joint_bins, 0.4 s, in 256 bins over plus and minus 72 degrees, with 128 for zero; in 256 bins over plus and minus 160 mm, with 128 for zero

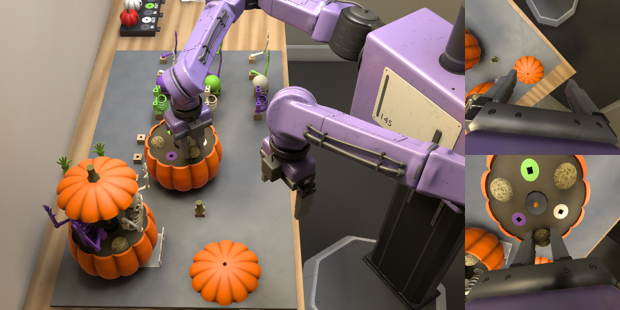R joints 106 72 71 112 -55 -102 -19, 462 -328 152, 0 1 -100, -100 2 0, 30. L joints 128 14 72 96 97 96 -136, 424 -23 292, 0 0 -100, 0 100 0, 94. Torso joints 773. Base. Camera 817 428 1100, -34 -55 -76, -84 54 -2

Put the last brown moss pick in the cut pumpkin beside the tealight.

127 128 127 128 126 131 127 76 128 128 128 128 128 128 128 255 128 128 128 128
